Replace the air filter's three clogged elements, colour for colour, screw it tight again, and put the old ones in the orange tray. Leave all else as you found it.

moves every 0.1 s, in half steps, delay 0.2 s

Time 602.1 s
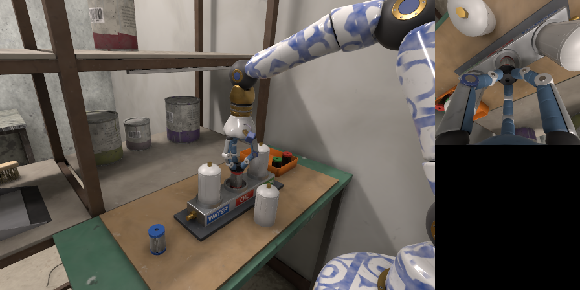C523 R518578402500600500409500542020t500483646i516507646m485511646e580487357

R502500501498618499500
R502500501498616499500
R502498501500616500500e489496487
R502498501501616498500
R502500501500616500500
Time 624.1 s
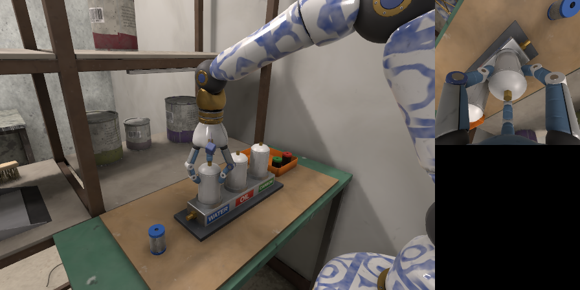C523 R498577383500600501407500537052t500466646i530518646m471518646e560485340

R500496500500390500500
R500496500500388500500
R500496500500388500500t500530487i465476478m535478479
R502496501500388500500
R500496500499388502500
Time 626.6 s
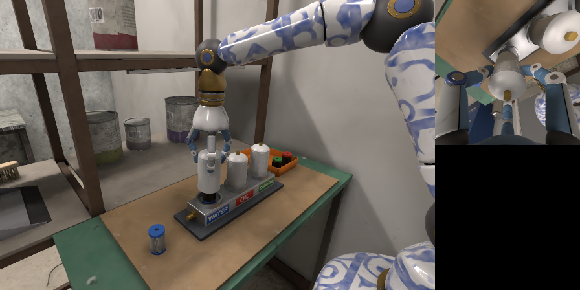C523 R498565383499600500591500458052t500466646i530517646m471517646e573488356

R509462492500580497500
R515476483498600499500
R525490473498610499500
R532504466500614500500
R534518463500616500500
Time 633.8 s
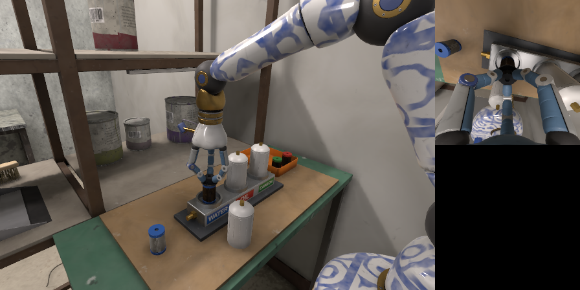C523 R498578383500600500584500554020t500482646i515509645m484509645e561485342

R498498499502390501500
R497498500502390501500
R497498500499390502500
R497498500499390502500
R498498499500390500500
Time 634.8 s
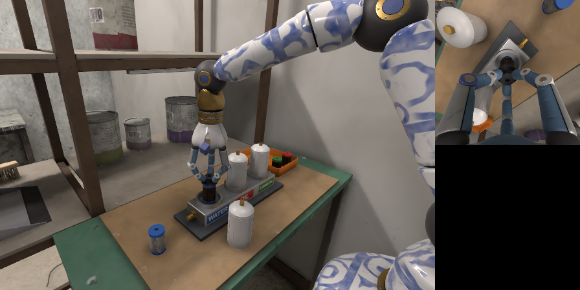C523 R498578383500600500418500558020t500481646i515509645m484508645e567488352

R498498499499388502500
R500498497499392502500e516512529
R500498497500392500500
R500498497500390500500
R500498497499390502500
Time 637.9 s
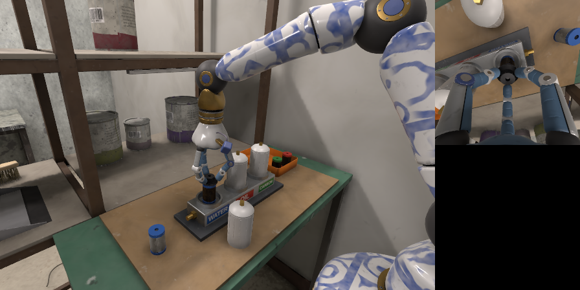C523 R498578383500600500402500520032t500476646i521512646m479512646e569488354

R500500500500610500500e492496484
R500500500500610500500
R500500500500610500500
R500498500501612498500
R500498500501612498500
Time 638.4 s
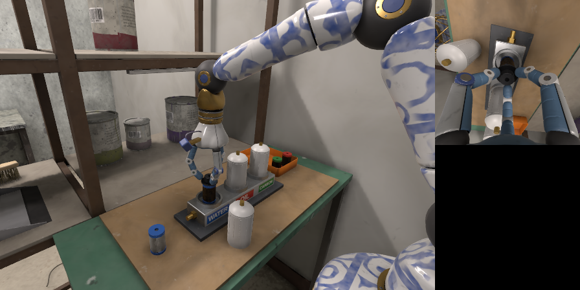C523 R498578383500600500467500594032t500476646i521512646m479512646e566487349

R500500500500610500500
R500500500500610500500
R500500500500610500500
R500500500500610500500e494498491
R502500501500604500500
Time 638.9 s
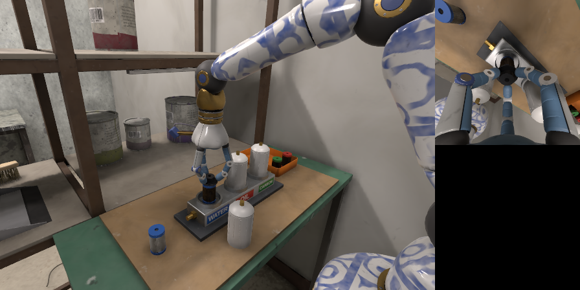C523 R498577383500600500564500577032t500476646i521512646m479513646e562486343

R502500501500594500500
R498500499500558500500
R500498500
hold
hold
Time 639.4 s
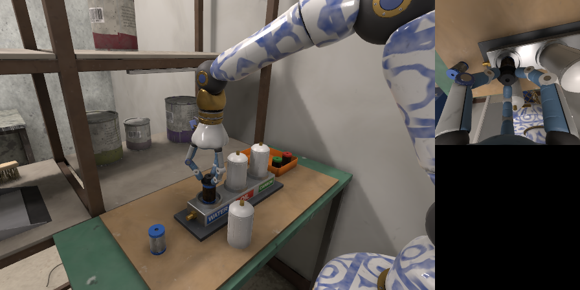C523 R498578383500600500600500502032t500476646i521512646m479513646e560485341

R498500499500506500500t500502500i498499500m501499500
R498500499500512500500t500504500i496498500m503498500
R500500500500510500500
R500500500500498500500t500504500i496498500m503498500
R500500500500468500500t500504500i496498500m504498500
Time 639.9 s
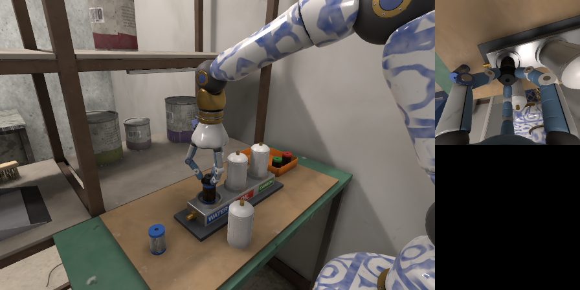C523 R498577383500600500600500497030t500478646i520511646m480512646e560485340

R500498500500434500500i501500500m499500500
R500498500500410500500i497498498m504498498
R501500498500396500500t500507496i489493494m511494494
R503500500500392500500t500513493i482490490m519490490
R502500501500390500500t500515492i482489489m520490489
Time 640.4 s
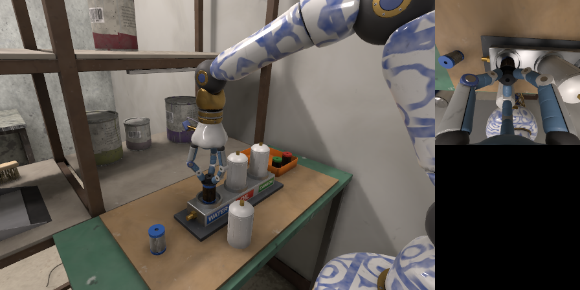C523 R498577383500600500593500537024t500482647i517510646m481510646e561485342

R502498501500390500500i483491490
R502498501500392500500m519491490e515502521
R502498501500390500500i483492491
R502498501499390502500
R502498501499390502500
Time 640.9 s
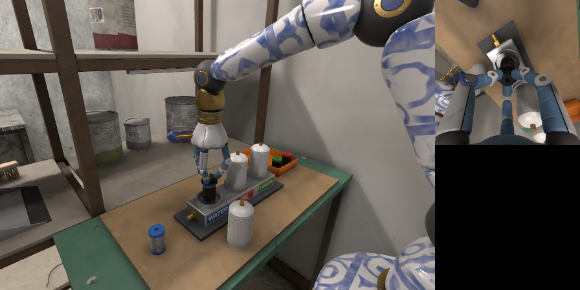C523 R498578383500600500517500599020t500482646i515507645m483509645e564486346

R500498503502390501500
R500498503502390501500
R500498503500390500500e514508525
R500498503500390500500
R499498504499390502500i482493490m517490490
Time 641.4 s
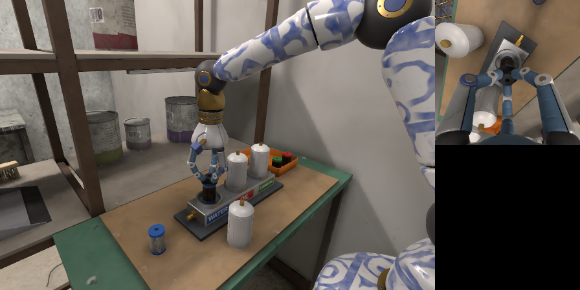C523 R498577383500600500424500565020t500482646i515507645m483509645e567487350

R498498503499390502500
R498498503502392501500
R499498502502390501500
R499498502500390503500e515518531
R498498503499390502500
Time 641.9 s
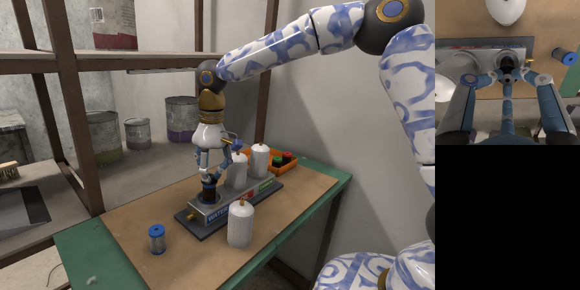C523 R498577383500600500402500479020t500482646i516507645m484509645e570489357

R496498502502390501500
R497498500502390501500
R497498500500392503500
R497498500499402502500e512522531
R498498499500418500500
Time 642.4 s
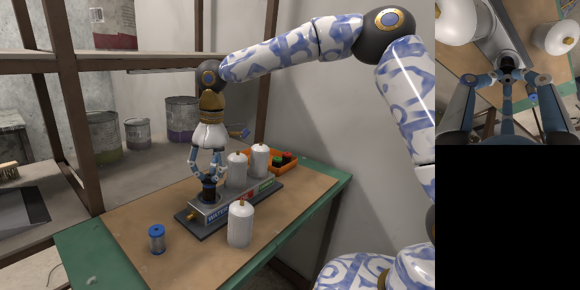C523 R498577383500600500477500403020t500483646i515508645m483509645e574494364

R497498498502452501500
R498498499502484501500
hold
hold
R498498499500504500500t500511495i486495493m513491493
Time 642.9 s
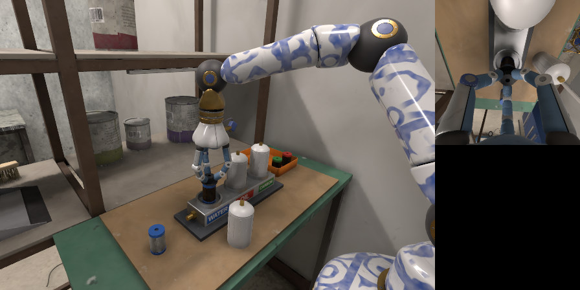C523 R498577384500600500535500406020t500483645i515508645m483509645e576497369

R498498499500508500500t500504498i495498498m505497498
R498498499499518502500t500499500i501500500m499500500
R498498499499534502500t500499500i501501500m499500500
R500498497498564499500t500498500i501502500m498500500
R500498497498594499500t500498500m498501500
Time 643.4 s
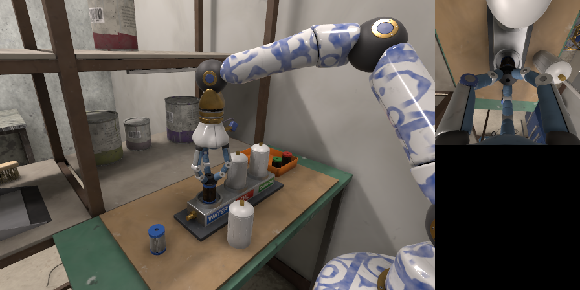C523 R498577383500600500529500404022t500482646i517508646m483510646e576497369

R498500499500608500500t500498500i500502500m497501500e487482473
R500500500500610497500t500498500m499501500
R500500500500612497500
R500498500500612500500m501499500
R502498501500610500500
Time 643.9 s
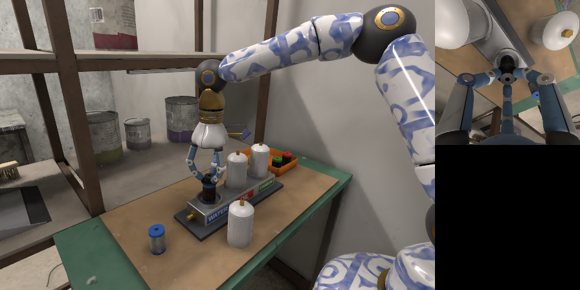C523 R498577383500600500450500414028t500479646i519510646m480511646e573492362

R502500501498610499500t500499500i501501500m499500500
R500500500498610499500i502502500e489492482
R500500500500612500500t500498500
R500500500500610500500
R500498500501610498500m499501501
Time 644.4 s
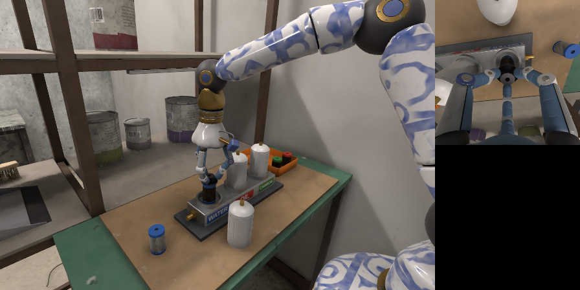C523 R498577383500600500400500500029t500477646i519511646m480511646e569489355

R500498500500610497500i501501501
R500500500500610500500t500500501
R500500500500610500500
R500500500500608500500e492496487
R500500500500608500500
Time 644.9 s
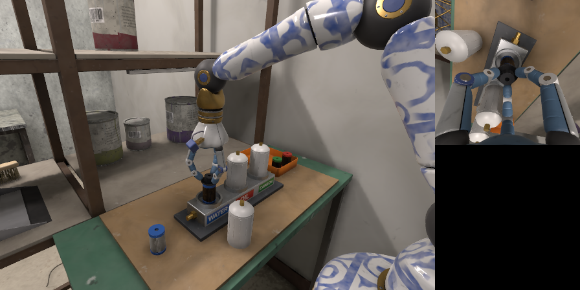C523 R498577383500600500440500580033t500476646i521512646m479512647e566486349

R502500501500610500500
R500498500500612500500
R500498500500612500500
R500500500498610499500
R500500500498608499500
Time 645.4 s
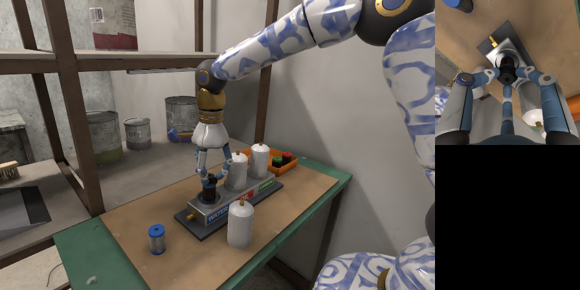C523 R498577383500600500538500593033t500476647i521513647m479512647e563485344

R500500500501604498500
R501500498501594498500e494498491
R501500498500558500500
hold
hold
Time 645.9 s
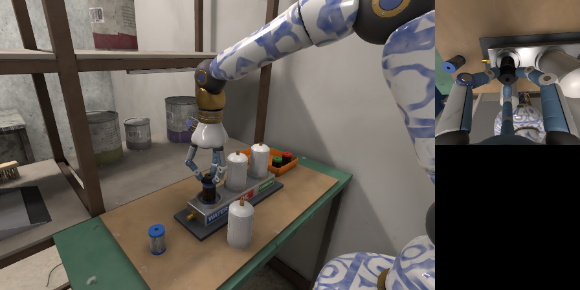C523 R498577383500600500599500510033t500476647i521513647m479512647e560485341

hold
R499498502500506500500t500506500i495497500m505497500
R499498502500514500500
R500500500t500506500i495497500m505497500
R500500500500498500500t500505500i495497500m501499500
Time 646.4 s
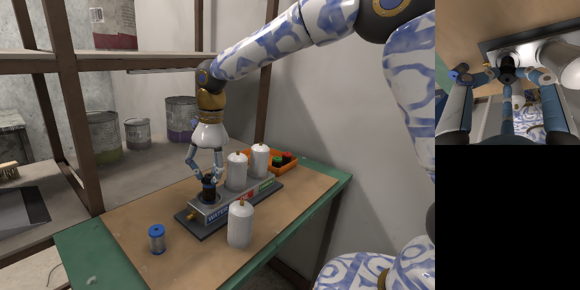C523 R498577383500600500600500500032t500477647i521512647m479512647e560485341

R500500500500468500500t500504498i494497497m506496497
R500500500500434500500t500508496i489494494m512493494
R500500500500410500500t500510494i487491492m516492492
R500500500502398501500t500512494i486490491m517492491
R500498500502390501500t500513493i485488490m519491489
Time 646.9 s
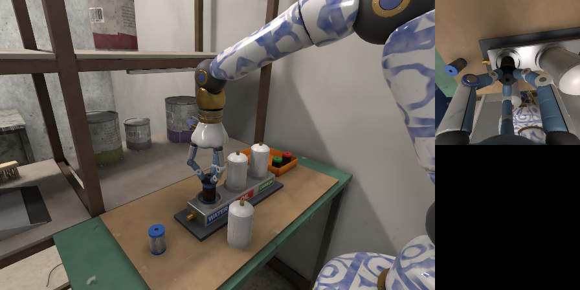C523 R498577383500600500598500520022t500482647i516511647m482509647e561485341

R500498500500390500500t500515492i483487489m521490488
R502498501500390500500
R502498501499390502500e516504522
R502498501499390502500
R499498502500390500500
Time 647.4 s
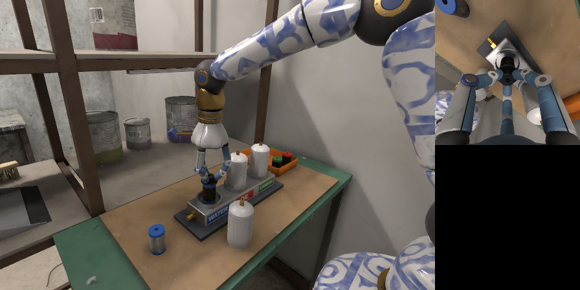C523 R498577383500600500536500593020t500483646i515510646m483509646e563485345

R500498500502390501500
R500498500500390503500
R499498502499390502500
R499498502500390500500
R499496502502390501500e514508525
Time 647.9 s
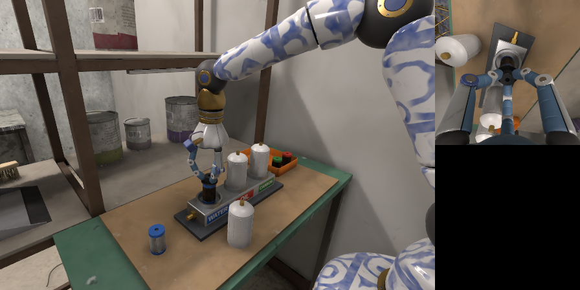C523 R498577383500600500448500585020t500482646i515509646m484509646e567486349

R500498500502392501500m518490489
R500498500500390500500
R499496502500388500500
R499498502499390502500
R500498500500390503500
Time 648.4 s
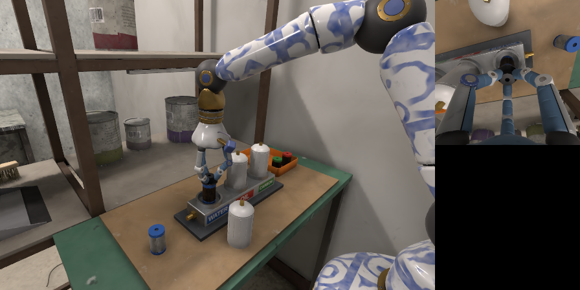C523 R498577383500600500401500489020t500482646i515509646m484509646e570489356

R500498500502390501500e515518531
R499498502500390500500
R499498502500390500500
R500498500500392503500
R500498500500402503500
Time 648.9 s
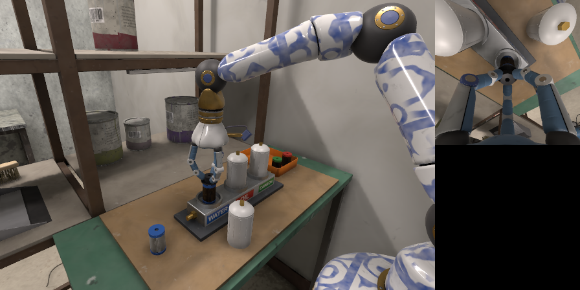C523 R498577383500600500458500409020t500483646i516509646m484509646e573493363

R500498500500420500500
R500498500500452500500
R500498500500482500500
Ri482487489m517488490
hold
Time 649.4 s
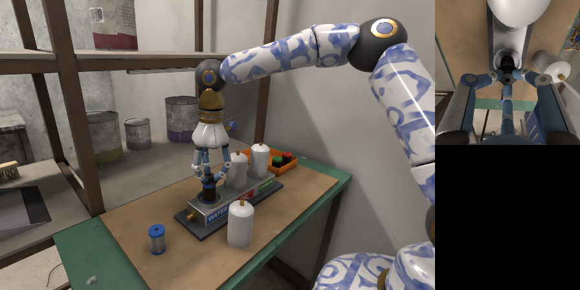C523 R498577383500600500534500406020t500483646i516509646m484510646e576497369

Rt500512495i486490492m513491493
R500498500500504500500t500504499i495497498m505497498
R500498500500508500500t500499500i501500500m500501500
R500498500500518500500t500499500i501501500m499501500
R500498500500532500500t500498499i501501499m499501499
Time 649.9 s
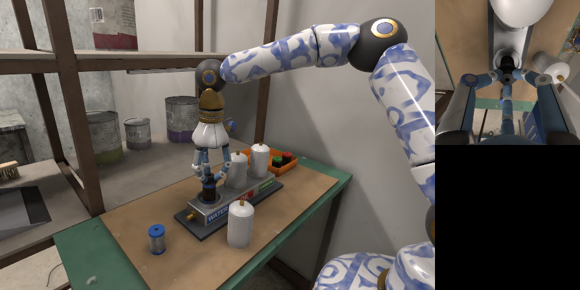C523 R498577383500600500534500406022t500482646i516509646m483510646e576497369

R500498500500566500500t500498499i501501499m498500499
R500498500498600499500t500497499i502502499m497501499e491484478
R500498500498616499500t500498500i502502500
R500500500500620500500m499501500
R500498497501620498500t500499501i501501501
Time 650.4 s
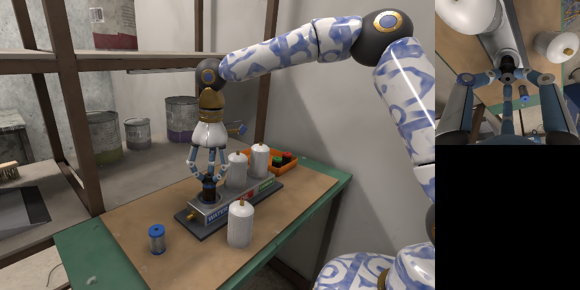C523 R498577383500600500475500403028t500478646i519511646m481512646e574494365

R501498498498620499500t500498501i501500501m499500501
R499500502498618499500i501500501
R502500501498618499500i501500500e488490479
R500498500500620500500
R500500500501618498500
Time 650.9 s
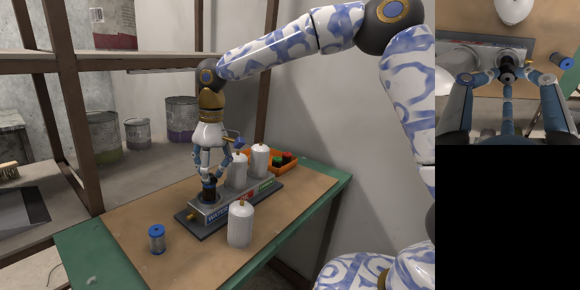C523 R498577383500600500405500469032t500476647i520512647m479512646e570489356

R500500500500618497500
R500500500500620500500
R500498500500620500500e491494481
R500498500500618500500
R500500500500620500500
